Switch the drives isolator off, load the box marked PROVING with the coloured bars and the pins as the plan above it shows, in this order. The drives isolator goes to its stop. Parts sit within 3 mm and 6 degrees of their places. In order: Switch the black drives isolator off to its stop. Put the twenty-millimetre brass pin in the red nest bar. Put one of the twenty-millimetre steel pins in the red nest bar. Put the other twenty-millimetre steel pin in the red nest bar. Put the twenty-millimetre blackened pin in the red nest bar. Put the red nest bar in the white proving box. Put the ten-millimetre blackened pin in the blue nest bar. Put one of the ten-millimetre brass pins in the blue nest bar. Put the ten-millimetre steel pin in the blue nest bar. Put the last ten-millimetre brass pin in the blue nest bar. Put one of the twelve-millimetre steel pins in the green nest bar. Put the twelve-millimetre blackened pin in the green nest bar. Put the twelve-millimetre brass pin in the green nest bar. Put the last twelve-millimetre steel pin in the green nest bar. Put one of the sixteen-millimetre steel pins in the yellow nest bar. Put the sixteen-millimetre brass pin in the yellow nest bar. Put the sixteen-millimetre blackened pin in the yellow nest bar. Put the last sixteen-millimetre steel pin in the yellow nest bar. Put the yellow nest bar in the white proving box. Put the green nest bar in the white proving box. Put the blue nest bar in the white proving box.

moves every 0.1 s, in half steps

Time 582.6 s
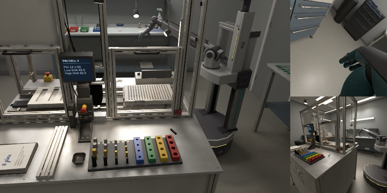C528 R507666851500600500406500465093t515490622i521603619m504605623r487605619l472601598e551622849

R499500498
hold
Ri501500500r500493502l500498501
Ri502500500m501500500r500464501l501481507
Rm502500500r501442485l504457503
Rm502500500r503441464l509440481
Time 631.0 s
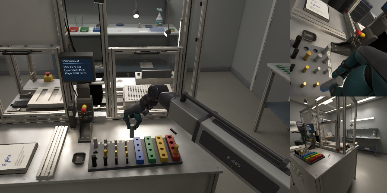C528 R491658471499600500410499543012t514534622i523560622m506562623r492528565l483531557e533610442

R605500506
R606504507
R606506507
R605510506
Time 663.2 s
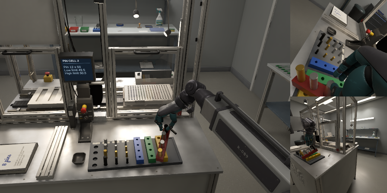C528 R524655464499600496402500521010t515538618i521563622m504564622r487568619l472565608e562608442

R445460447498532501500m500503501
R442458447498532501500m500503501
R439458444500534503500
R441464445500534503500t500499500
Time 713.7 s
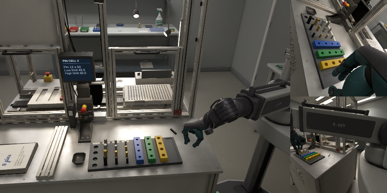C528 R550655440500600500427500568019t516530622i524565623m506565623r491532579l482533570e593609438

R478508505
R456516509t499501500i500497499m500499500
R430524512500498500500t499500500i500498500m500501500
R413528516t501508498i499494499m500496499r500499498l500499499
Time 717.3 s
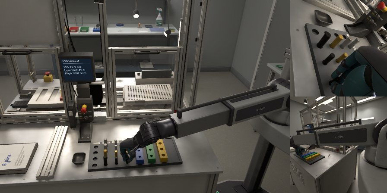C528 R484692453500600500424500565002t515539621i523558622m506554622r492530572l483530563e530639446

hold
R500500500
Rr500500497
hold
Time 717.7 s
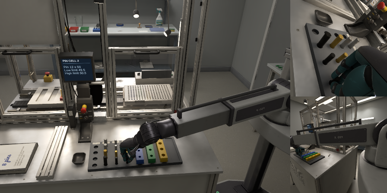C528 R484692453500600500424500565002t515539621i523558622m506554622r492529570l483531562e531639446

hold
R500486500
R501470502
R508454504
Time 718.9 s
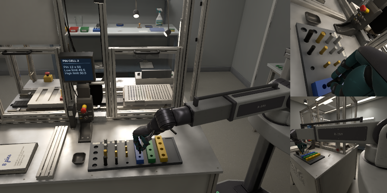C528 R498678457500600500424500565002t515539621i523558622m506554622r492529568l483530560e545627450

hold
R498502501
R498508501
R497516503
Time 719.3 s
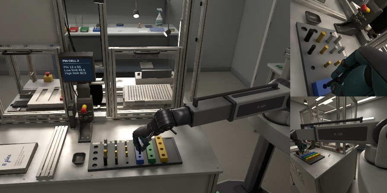C528 R498679457500600500424500565002t515539621i524557622m506554622r492529568l483530560e545627450

R497522503
R498522501
R498520501
R498516504
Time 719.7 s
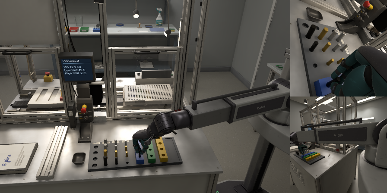C528 R498684457500600500424500565002t515539621i524557622m506554622r492529568l483530560e545631450

R500514503
R502516499
R500518497
R500518500
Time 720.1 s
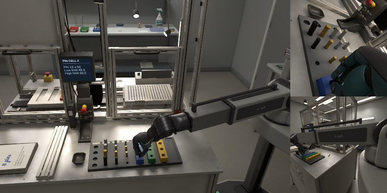C528 R498687457500600500424500565002t515539621i524557622m506554622r492529568l483530560e545634450

hold
R498504501
Rt502504499r500500499
hold
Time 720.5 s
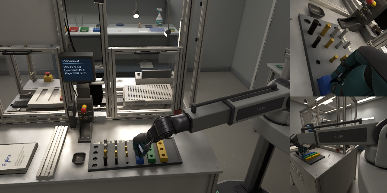C528 R498688457500600500424500565001t515539621i524557622m506554622r492529568l483530560e545635450

Rt501503499
R498500501t500501500i500499500r500500499
Rt499500500i500501500m500501500r499500500l500500499
R498500501t500499500r499500500l500500499
Rt500499500i500501500m500502500r500500499l500500501
R498498501t500498500i500501500r501500500l500500501
R497494500t500497500i500503500m500504500
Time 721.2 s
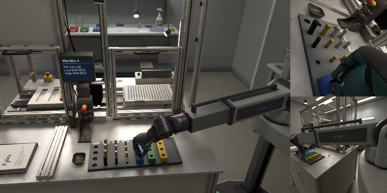C528 R498688457500600500424500565005t515537622i524559622m506556622r492529568l483530560e545635450

R499482498m500503500
R496470501i500503500m500504500r499500503l500500504
R478464510t500499500i500502501l500500505
R454468519t500499500i500502501r499501503l500502507
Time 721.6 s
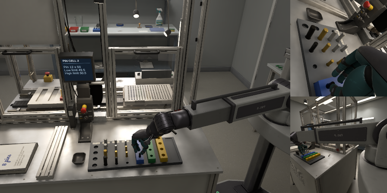C528 R496682458500600500424500565011t515535622i524563622m506560622r492529571l482530563e543630451

R438494524m500501501r500501503l500502506
R434518527i500499500r500501503l500502505
R449528520r500501503
R469528512i500498500r500501503
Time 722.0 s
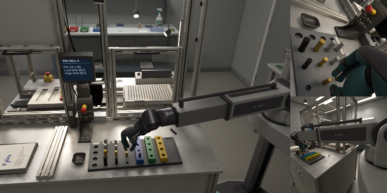C528 R485683463501600500424500565013t515534622i524563623m506561623r492530576l482532568e531631455

R487518506l500500502
hold
hold
hold
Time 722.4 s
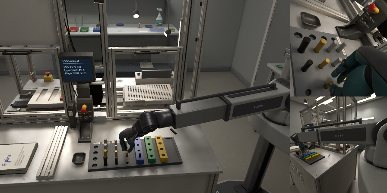C528 R482686464500600500424500565012t515534622i524562623m506561623r492531578l481532570e530634455

R500512500
R502522499t500501501i500499500m500497500
R500526500t500504500i500496499m500494499
R500524500i500496499m500494500
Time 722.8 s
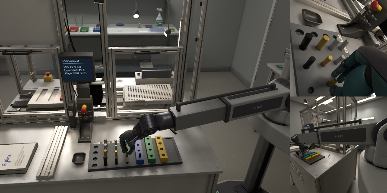C528 R483690464500600500424500565009t515535622i524560622m506558623r492531578l481532571e530637455

R498516501t500505500m500495500
R498508501t500504500i500501500m500495500
Rt501501499i499505501m500499499
Rt501504497i499501500m500498498r500499498l501500498
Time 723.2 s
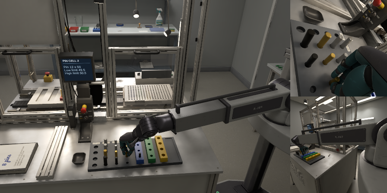C528 R483692464500600500424500565002t515539622i524560622m506553623r492531578l481532571e530639455

Rt501506497m500497498r500499496l502499496
Rt501507498i500497500r500499496
Rt500503500i500498500m500499500r500499496l502499496
Rt500500501r500499496l501499496
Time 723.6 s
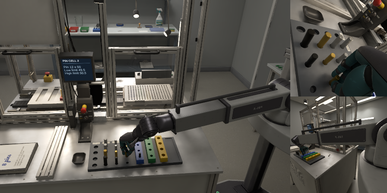C528 R483692464500600500424500565000t515542621i524562623m507551622r492530575l483531567e530639455

R500500500r500499496l501500497
R503500500t500502499m500499500
R504498502t501504499i499497500m500498500r500500497l500501500
R503486500
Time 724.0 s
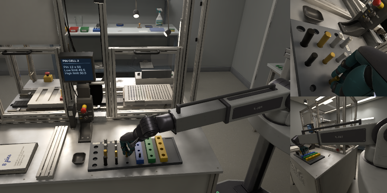C528 R483692464500600500424500565000t515541621i524561623m507551622r492529571l483531563e531639455

R501472502r500500497l500500499
R507456502t501505498i500497499
R518446506
R541448513502500499500
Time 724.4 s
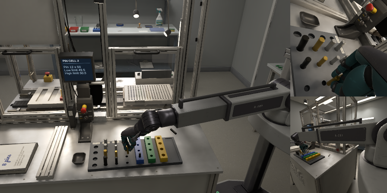C528 R485683464500600500424500565000t515541621i524561622m507550622r492529569l483531561e533631456

R558456518
R552476514i499496499m499498499r499500498
R537496511t500505498
R518504506r500500497l501500500
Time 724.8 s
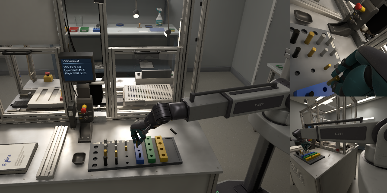C528 R496677467500600501424500565000t515541621i524561622m506550622r492529569l483531561e544626458

Rt500503499i499497500m500499500r500500499
Rl501500502
Rr500500501
R498502501t501503499
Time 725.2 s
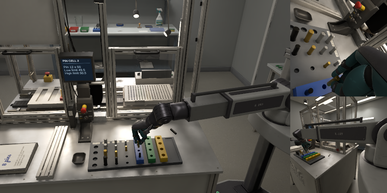C528 R497678467501600501424500565000t515541621i523561623m506550622r492529569l483531561e544626458

R500510500
R503518500
R503520500
R498522501
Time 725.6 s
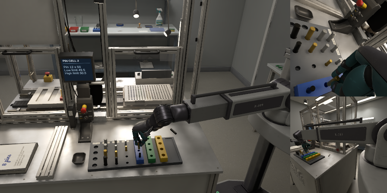C528 R497681467501600501424500565000t515541621i523561623m506550622r492529570l483530562e545629458

R497520503
R498516504
R500514503
R501516502
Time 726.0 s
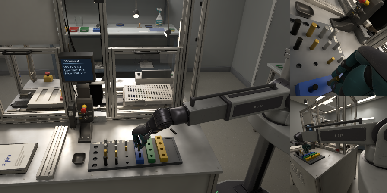C528 R497685468501600501424500565000t515541621i523561623m506550622r492529570l483530562e544632459

R501518502
R500518500
hold
hold
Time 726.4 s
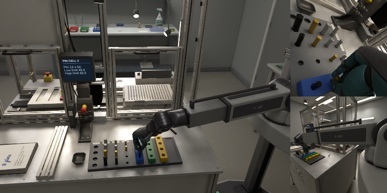C528 R498688468501600501424500565000t515541621i523561622m506550622r492529570l483530562e545635459

R498502501
hold
Rt500503499i500498500
R498500501t500501500i500499500
Rt500499500i500501500m500501500l500500499
R498500501l500500499
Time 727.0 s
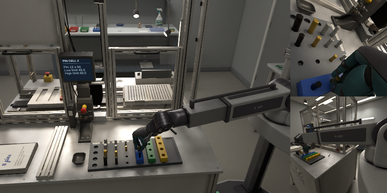C528 R498688468501600501424500565001t515540622i524561623m506550622r492529570l483530562e545635459

Rt500499500i500501500m500502500l500500501
R498498501t500499500i500501500l500500501
R498494501t500497500i500503500m500503500
R498478501t500493500i500506500m500509500r500500503l500501502
R494462505t500498500i500501500m500506500
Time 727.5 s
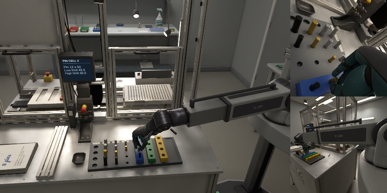C528 R497685468501600501424500565008t515536622i524565623m506555622r492529570l482531562e545633459

R472462525t500497500i500501500m500506500r499502505l500501502
R446476548t500499500i500499500r499502505l500501506
R432500562i500499500m500503501r499502505l500501506
R431518561i500498500l500501505
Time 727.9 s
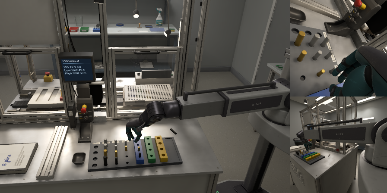C528 R488680477501600501424500565014t515534622i524565623m506561622r491531577l482532568e535629466

R446528548i500497500r500500501
R465528533
R484518515
R494506505
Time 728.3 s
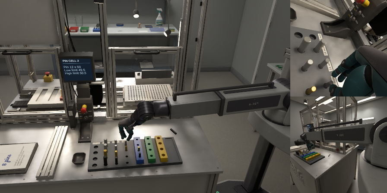C528 R480685484501600501424500565013t515534622i524562623m506562623r491532578l482532570e527633473

Rl500500501
hold
R500502500
R500512500
R500522500t500501501i500498500m500498500
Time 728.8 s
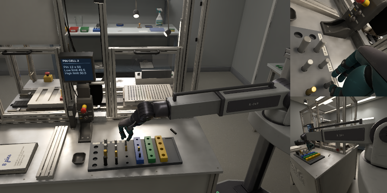C528 R480687485501600501424500565013t515534622i524562623m506562623r491531579l482532570e528634473

R500528500t500504500i500495499m500494500
R500526500t500505500i500495499
R499516498t500505500i500495499m500494500
R499506498t500504500i500496499m500494500
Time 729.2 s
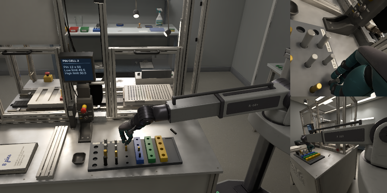C528 R480692485501600501424500565004t515537622i524557622m506556623r491531579l482532570e528638472

Rt500502499i500499500m500499499
R498502501t501507497i499498500m500498498r500499497l501500498
Rr500499496l501499496
Rt501508497i499496499m500496498r500499496l502499496
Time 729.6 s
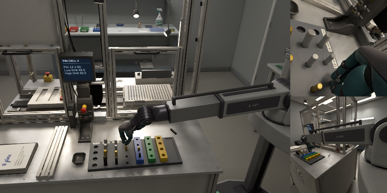C528 R480692484501600501424500565001t515539622i524556622m506555623r491531577l482532568e528639472

Rr500499496l501499496
Rr500499496l501499496
R500498500m500496498r500499496l501499496
R500486500r500499496l501500497
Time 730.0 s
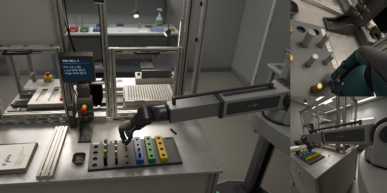C528 R480691484501600501424500565001t515539622i524556621m506555623r492529572l483530562e528639472

R502470499r500499496l501500498
R512454496t500508497r500499496l500501498
R525444490r500499496
R549448481
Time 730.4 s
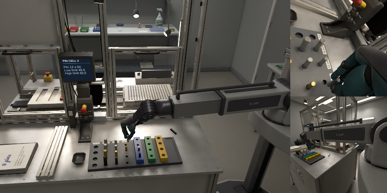C528 R484681483500600501424500565001t515539622i524556621m506555623r492528568l483531559e531631471

R564458474498502501500r500500497l501500499
R560480475
R542498482
R519504492
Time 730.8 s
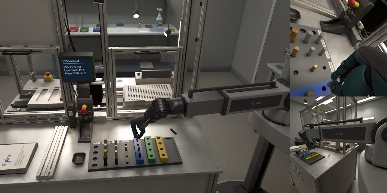C528 R495678478499600500424499565001t515539622i524556621m506555623r492528566l484531558e543627468

R506502498
hold
hold
R497508500
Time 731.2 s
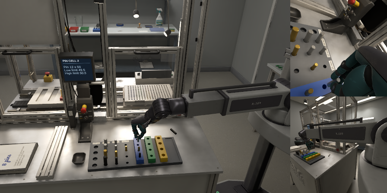C528 R496678478500600500424500565001t515539622i524556621m506555623r492528566l484531558e543627467

R497516500500498497500
R499522498
R499522498500500500500
R498518501
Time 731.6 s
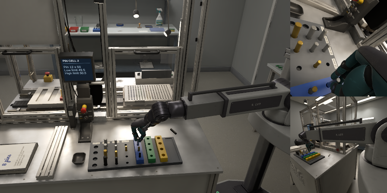C528 R496682477501600500424500565001t515539622i524556621m506555623r492528566l484531558e543630467

R498516504
R498516504
R498516501
R498518501
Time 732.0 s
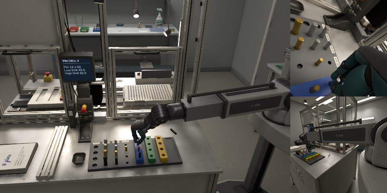C528 R495686478501600500424500565001t515539622i524556621m506555623r492528566l484531558e543633468

R500518500
hold
hold
R498502501
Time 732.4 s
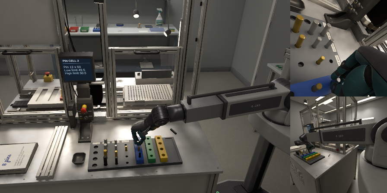C528 R496687478501600501424500565001t515539622i524556621m506555623r492528566l484531558e543635467

hold
Rt501506498i500497499m500497499
Rt500502500i500499500m500499500r500500499
R498500501t500499500i500501500m500501500r500500499
Rr499500500
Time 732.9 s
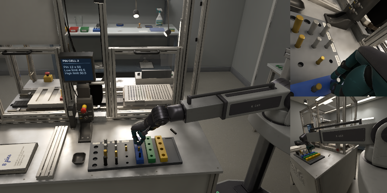C528 R496687478501600500424500565002t515538622i524556621m507555623r492528566l484531558e543635468

Rt500499499i500501500r499500500
R498498501i500501501m500501500r500500499
R497494500t500497500i499503501m500504500r500500499
R497478500t500494500i500507501m500509500r500501503l500500502
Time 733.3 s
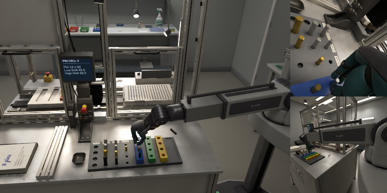C528 R495686478501600500424500565008t515535622i524559622m506558623r492528567l484531558e543634468

R490464498t500499500i500502500m500503500r500500503l499500505
R459476487t500499500i500501500m500502500r500500503
R428498478m500499500r500501503l499501508
R431516481r500501503
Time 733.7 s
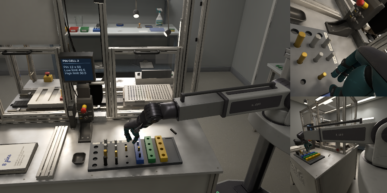C528 R485683475501600501424500565012t515534622i524561622m506562623r492529572l482531565e535631465

R454524488r500501503
R478518495r500501503
Rr499501503l500501502
Rl500501502
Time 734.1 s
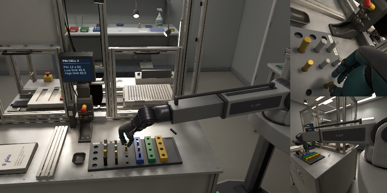C528 R481686474501600501424500565012t515534622i524561622m506561623r491530576l482532568e528633464

Rr500501502l500501502
R500502500
R500512500
R500522500t500501500i500501500m500498500l501500501
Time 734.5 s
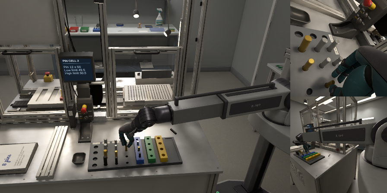C528 R481687474501600501424500565012t515534622i524561622m506561623r492531578l481532570e529634464

R500526500t500505500i500498500m500495500
R500524500i500498500
R498516501t500504500m500495500l500500501
R498508501t500504500i500497499m500495500
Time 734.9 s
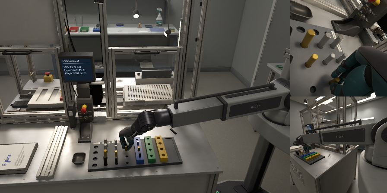C528 R481692474501600501424500565005t515538622i524560622m506556623r492531578l482532570e529638464

Ri500496499m500495500
Rt500500499i500501500m500500499
Rt501505498i499499500m500499499r500500498l501500499
Rt501508496i499497499m499498498r500499496l501499496
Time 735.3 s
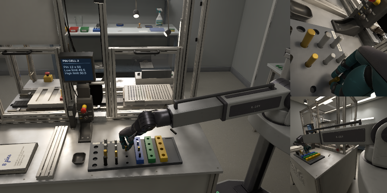C528 R481692474501600500424500565002t515540621i524560622m507553622r492531577l482532570e529639464

Rt501507497l502499496
Rr500499496l502499496
R500500500t500501500m500501501r500499496l501499496
R501500502t500499501i499497500r500499496
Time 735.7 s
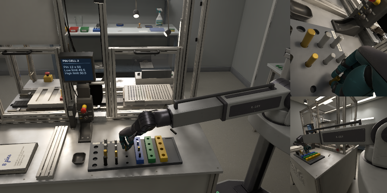C528 R481692474501600500424500565001t515540621i524560622m506552622r492530573l483530564e529639464

R503496500t501500500r500499496l500500498
R503484500m500499500
R503468503t501503499m500498499
R508452514t501504499m500498499r500500498
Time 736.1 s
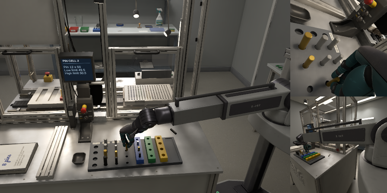C528 R482687475501600500424500565001t515539621i523559622m506552622r492529570l483531562e530636464

R521442527t501503499
R539448546t501504499
R550462560
R544482555i500497500r499500498
